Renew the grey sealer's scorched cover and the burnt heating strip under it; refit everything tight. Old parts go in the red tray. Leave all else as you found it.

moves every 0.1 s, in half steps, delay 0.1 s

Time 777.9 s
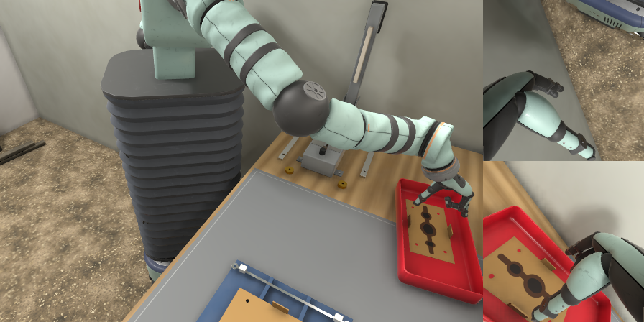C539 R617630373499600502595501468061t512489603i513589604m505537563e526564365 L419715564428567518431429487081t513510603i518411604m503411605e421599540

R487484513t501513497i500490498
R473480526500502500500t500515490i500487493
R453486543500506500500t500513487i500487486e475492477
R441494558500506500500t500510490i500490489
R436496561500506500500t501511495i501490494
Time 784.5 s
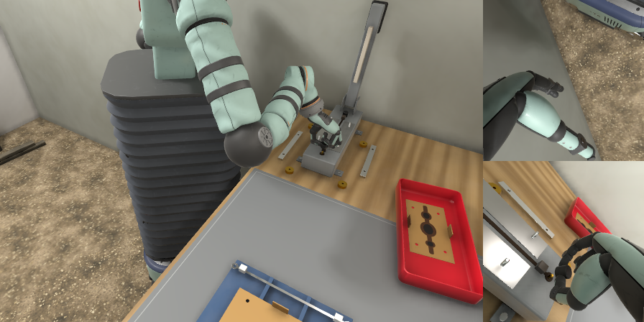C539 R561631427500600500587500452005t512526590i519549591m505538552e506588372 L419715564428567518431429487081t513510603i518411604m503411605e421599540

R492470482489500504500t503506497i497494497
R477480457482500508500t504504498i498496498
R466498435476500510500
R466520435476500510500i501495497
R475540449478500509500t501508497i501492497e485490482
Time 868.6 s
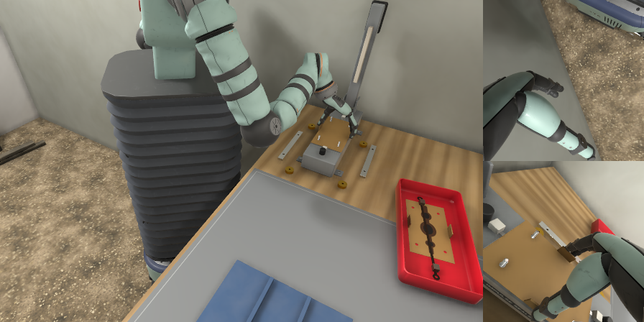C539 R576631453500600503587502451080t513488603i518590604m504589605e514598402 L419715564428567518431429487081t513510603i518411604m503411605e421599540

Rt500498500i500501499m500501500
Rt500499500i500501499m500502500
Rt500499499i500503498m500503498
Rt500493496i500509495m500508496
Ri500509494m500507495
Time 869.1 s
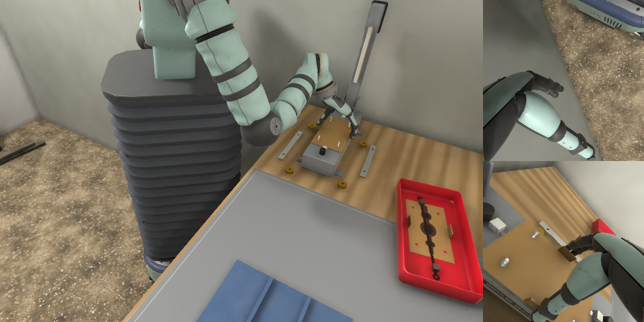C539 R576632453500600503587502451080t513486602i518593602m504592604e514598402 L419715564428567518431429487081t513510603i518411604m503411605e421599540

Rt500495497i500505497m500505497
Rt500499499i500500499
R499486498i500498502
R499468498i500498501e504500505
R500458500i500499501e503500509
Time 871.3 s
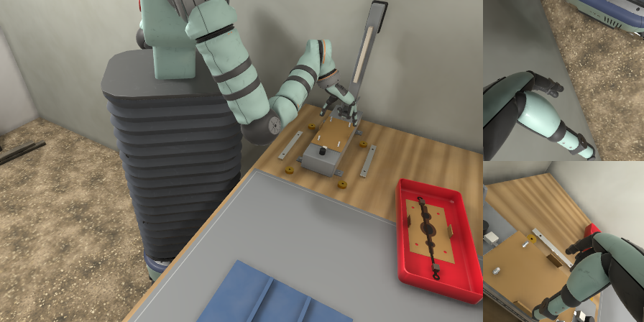C539 R576623453499600503587502451060t513490603i513589604m505537563e514599405 L419715564428567518431429487081t513510603i518411604m503411605e421599540

R535502484t500514494i499484491
R550504479500498500500t500514489i500487487
R559504474497496499500t500511488i501491489
R563506473497496499500t501511492i501491495e542466475
R563506473499496498500t501511496i501490499e541464478
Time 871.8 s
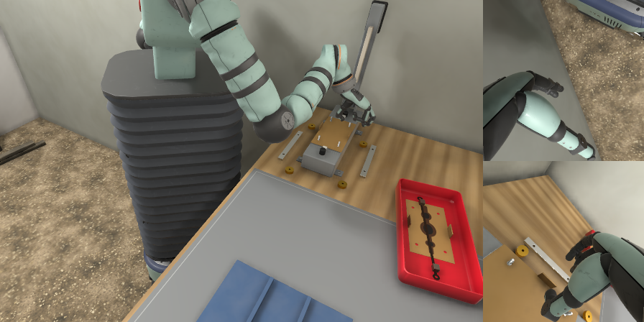C539 R587624448499600501588501453031t513509593i513568592m505537563e521594401 L419715564428567518431429487081t513510603i518411604m503411605e421599540

R559508474500496500500t501510498i501492500e534470482
R553512476500496500500t500504499e528474489
R542522482i500496500e519482494
R529534486499498498500e512488498
R516548492t500501500i500498500
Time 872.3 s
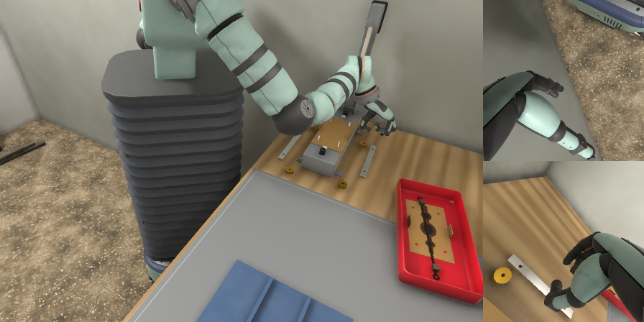C539 R602630442499600500590501456016t514518590i514558592m505537563e530587397 L419715564428567518431429487081t513510603i518411604m503411605e420599540

R506554498t501504500
R500552500t500501500i500498499
R497540499t500506498i501493497m500500498
R497522499t500501500i500499500m501500500
Ri500502500
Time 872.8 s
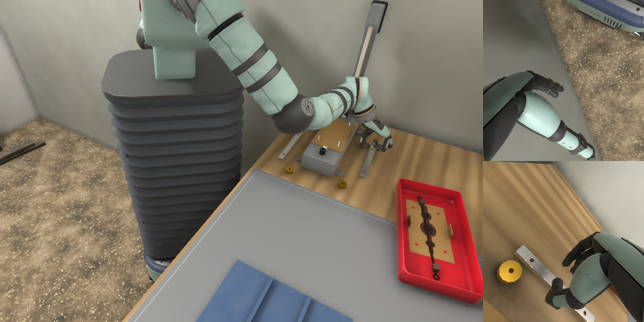C539 R603643442500600500590500456010t514522590i515554590m505536562e530587400 L419715564428567518431429487081t513510603i518411604m503411605e421599540

Rt500499501m500500501
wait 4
R500496500
hold
hold
R498512501500498500500
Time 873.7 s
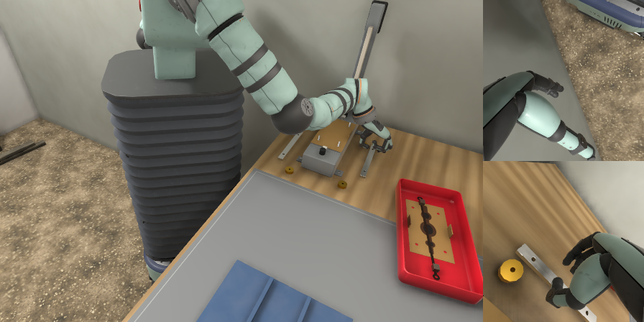C539 R603643442500600500590500456012t514522591i515557591m505536562e529587400 L419715564428567518431429487081t513510603i518411604m503411605e421599540

R498528501500496500500
R498530501
R500524500500498500500
R500512500
hold
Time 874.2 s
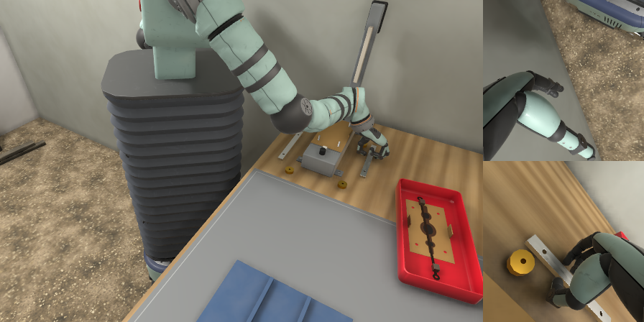C539 R603650442499600500591500458012t514522591i515557591m505536562e529588401 L419715564428567518431429487081t513510603i518411604m503411605e421599540

hold
Rt501503500i500498501
Rt501505500i500496501
Ri500496501
Ri500495500
Ri501495500
Ri500499500
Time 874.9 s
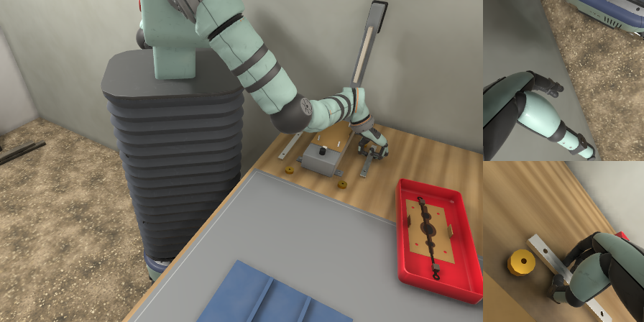C539 R603650442500600500591500458006t515526591i515553592m505536562e529588401 L419715564428567518431429487081t513510603i518411604m503411605e421599540

Rt501509495i502489494m500500499
Rt503521486i505480485m500500497
Rt504528479i507474477
Rt504528479m500500497
Rt504529477i507472476m500500497
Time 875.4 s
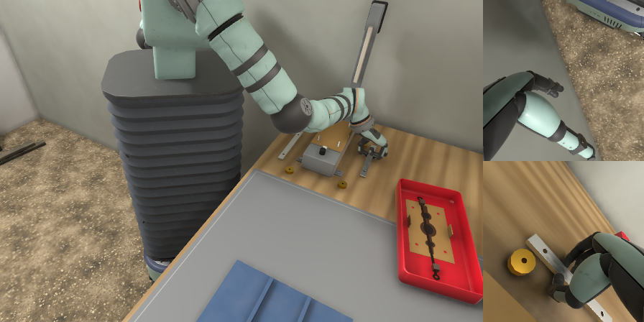C539 R603650442500600500591500458004t515527590i515551591m505536560e529588401 L419715564428567518431429487081t513510603i518411604m503411605e421599540

hold
Ri507472475m500500497
Rm499497496
hold
hold
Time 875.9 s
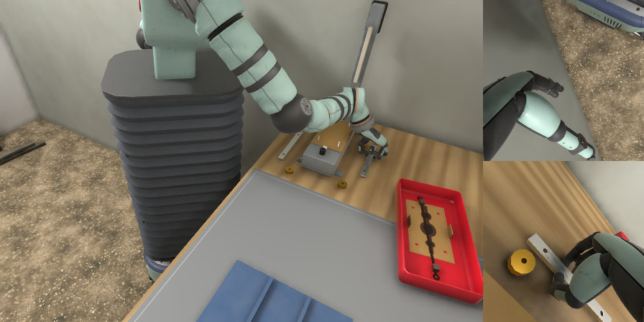C539 R603650442500600500591500458003t515528591i515552592m505536556e529588401 L419715564428567518431429487081t513510603i518411604m503411605e421599540

Ri507471474
hold
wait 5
R500492500498500501500
R500484500496500501500
R500474500e506494492
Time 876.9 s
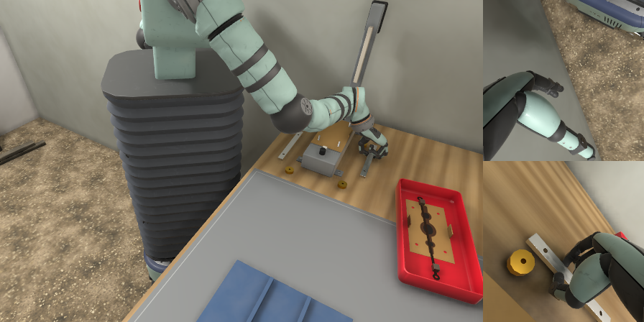C539 R603649442499600499591500458002t515528591i515552592m504534554e529588402 L419715564428567518431429487081t513510603i518411604m503411605e421599540

R498466501e504492488
R497466499
R499470498
R499482498
hold
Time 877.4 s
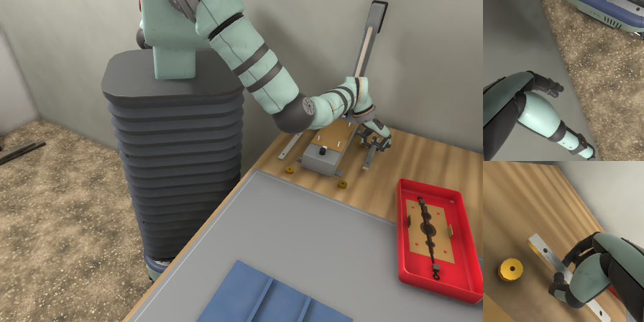C539 R603642442499600498591500458002t515528591i515552592m504534554e530587399 L419715564428567518431429487081t513510603i518411604m503411605e421599540

R498496501
hold
R498492501
R500474500
R498452501
R489436506
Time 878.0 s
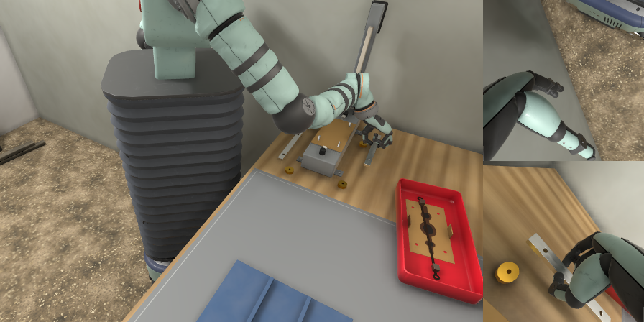C539 R603638442499600498591500458002t515528591i515552592m504534554e530587399 L419715564428567518431429487081t513510603i518411604m503411605e421599540

R479430513
R457448529e489512504
R435474545e478524516
R427492552501500502500
R432502550
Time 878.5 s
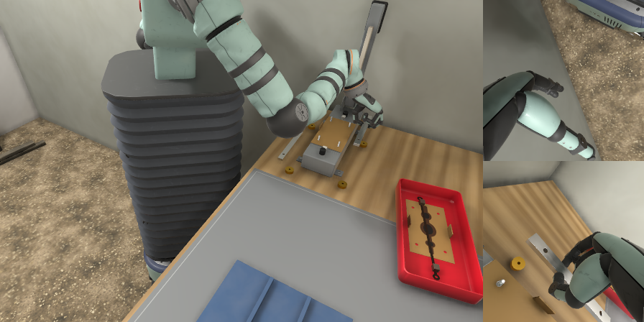C539 R592626449499600499591500458002t515528591i515552592m504534553e527589399 L419715564428567518431429487081t513510603i518411604m503411605e420599540

R456518532
R481528513
R496518501
R499506498
R499498498502500499500
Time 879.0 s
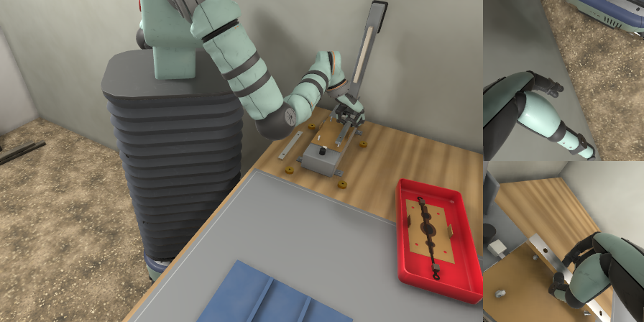C539 R585631455499600499591501458002t515528591i515552592m504534553e522594404 L419715564428567518431429487081t513510603i518411604m503411605e420599540

hold
hold
R500500500498500501500
R500502500498502501500
R499502498
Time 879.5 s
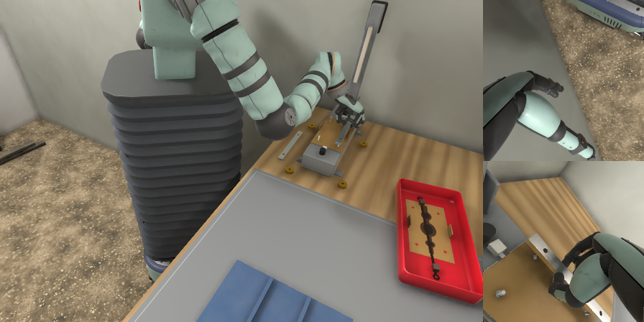C539 R585631455499600499591501458002t515528591i515552592m504534553e522594403 L419715564428567518431429487081t513510603i518411604m503411605e420599540

R499504498
R500508500
R500510500
R499510498
R499510498
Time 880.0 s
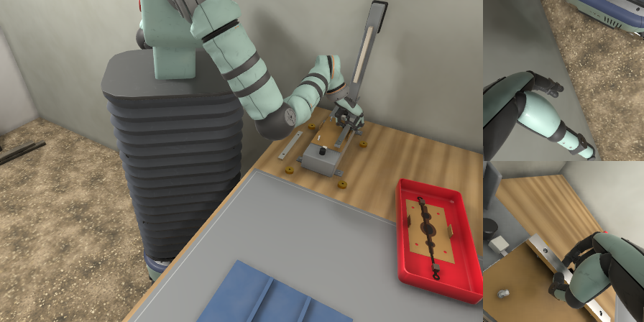C539 R585634455499600499591501458002t515528591i515552592m504534553e522594404 L419715564428567518431429487081t513510603i518411604m503411605e420599540

R500508500
R500506500e505496496
hold
hold
Rt503523483i505476482
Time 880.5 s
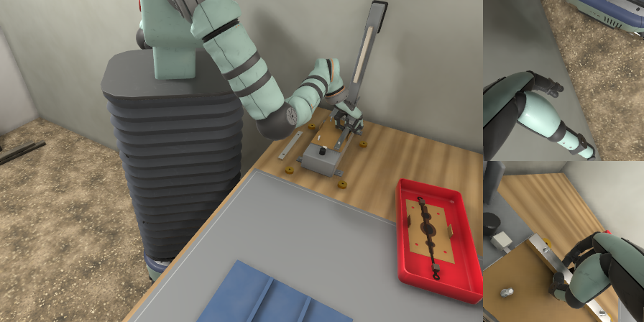C539 R585636455499600499591501458002t515528591i515552592m504534553e522594403 L419715564428567518431429487081t513510603i518411604m503411605e420599540

Rt501509496i502490496
Rt500499500i500501500
hold
Rt500498500i499503500
Rt500498500i499503500
Rt500493499i499506499m500500502
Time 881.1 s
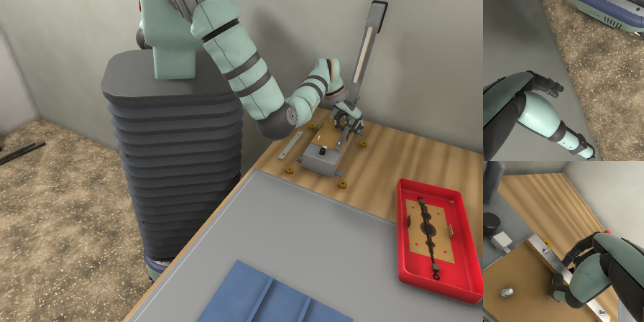C539 R585636455499600499591501458004t515527591i515554592m504534553e522594403 L419715564428567518431429487081t513510603i518411604m503411605e420599540

Rt499494499m501502505
Rt499497500m501502505
Rt499500500i500499500m501503507
R499496498m500503506
R499478498i500498500m500503507
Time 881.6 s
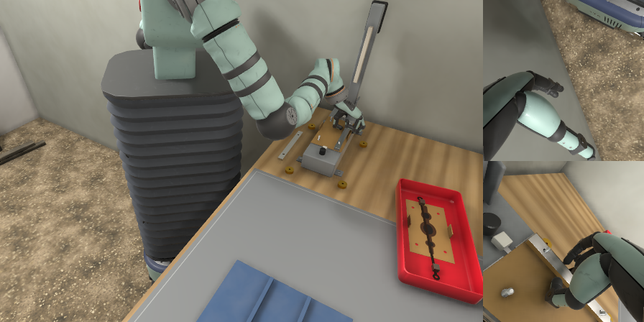C539 R585636455499600499591501458013t515521591i514559591m505535559e522594403 L419715564428567518431429487081t513510603i518411604m503411605e420599540

R496458499m500502505
R473454503m500500501
R449460504
R422474507m500499497e449530504
R402490509499502498500m500499498e432534504
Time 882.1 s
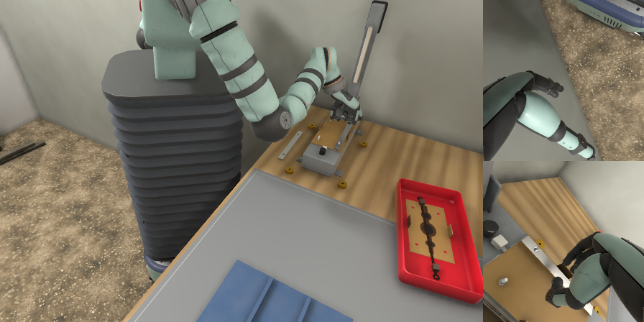C539 R579627456499600499591501458013t514522590i514557591m505538564e518597404 L419715564428567518431429487081t513510603i518411604m503411605e420599540

R394498510e420534508
R396502509e418530508
R408516509500500500500e430522500
R427532508e450512489
R457554504e479502480
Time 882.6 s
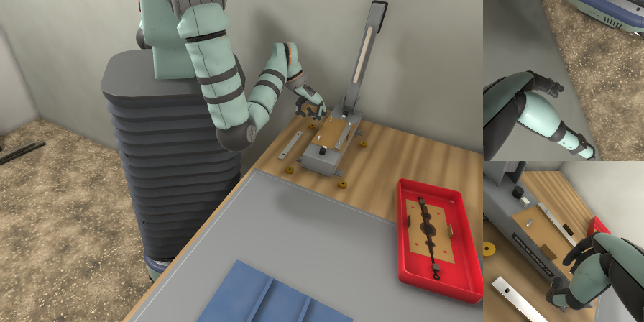C539 R553628458500600499590499457012t514522590i514557591m505537562e499605404 L419715564428567518431429487081t513510603i518411604m503411605e421599540

R484568501501502502500e503494476
R496560499e513494481
R499540498
R500520500
hold
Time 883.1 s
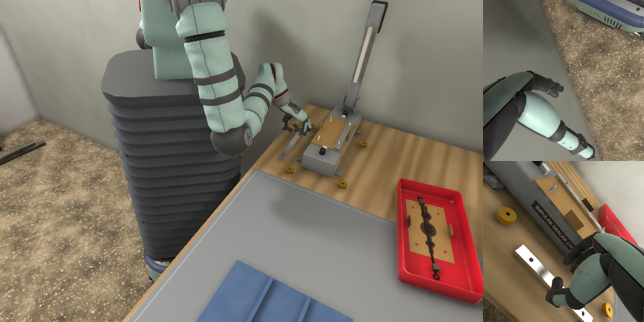C539 R547642459500600499590500456012t514522590i514557591m505537562e498604400 L419715564428567518431429487081t513510603i518411604m503411605e420599540

hold
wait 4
R502498499
hold
hold
R500514500
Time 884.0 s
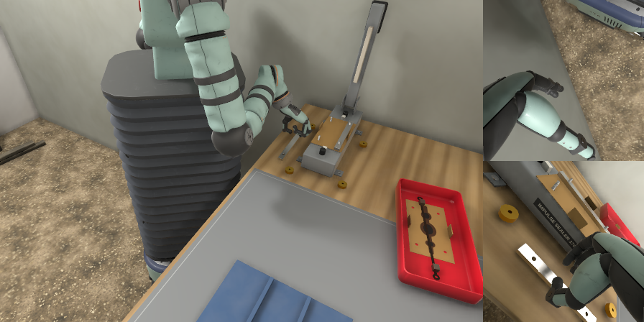C539 R547643459500600500590500456012t514522590i514557591m505537562e498604400 L419715564428567518431429487081t513510603i518411604m503411605e420599540

R500528500
R499530498
R501526497
R501514497
hold
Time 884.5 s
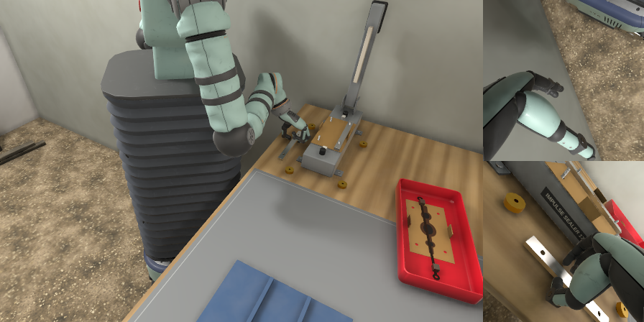C539 R547650459500600500590500456012t514522590i514557591m505537562e499604399 L419715564428567518431429487081t513510603i518411604m503411605e420599540

hold
Rt500505500i500496500
hold
Ri500496500
Ri500496501
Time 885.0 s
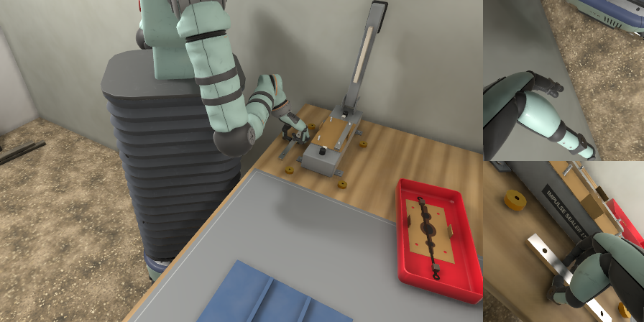C539 R547650459500600500590500456007t514525590i515554591m505537562e499604399 L419715564428567518431429487081t513510603i518411604m503411605e420599540

Ri500496501
Rt501502498i501496498
Rt502515491i503485490m500500498
Rt504525482i506477481m500500497
R500498500t504528479i506475478
Rt504529478i505473478m500500497
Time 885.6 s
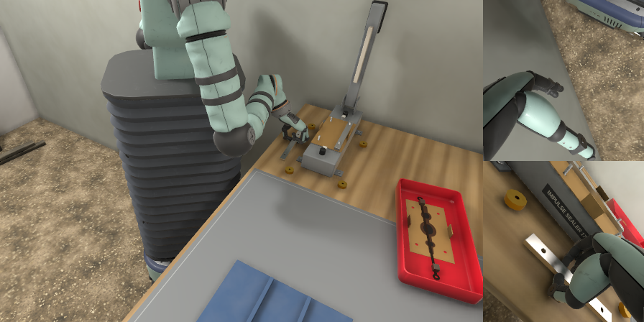C539 R547650459500600500590500456004t515527590i516551591m505537560e499604399 L419715564428567518431429487081t513510603i518411604m503411605e420599540

Ri506473477m500500497
hold
Rt505528477i507472476m500500497
Rm499497496
hold
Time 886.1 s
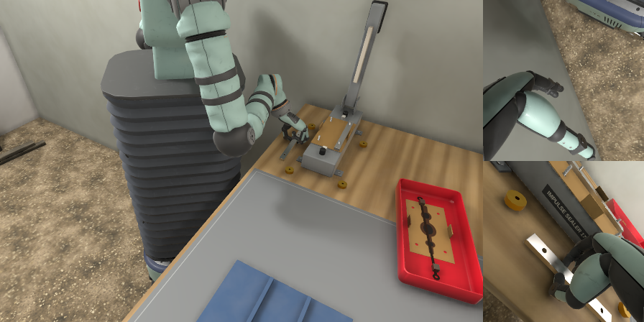C539 R547650459500600500590500456003t515528590i515552592m505537556e499604399 L419715564428567518431429487081t513510603i518411604m503411605e420599540

Ri507472475
hold
hold
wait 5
R500494500
R500486500498500501500
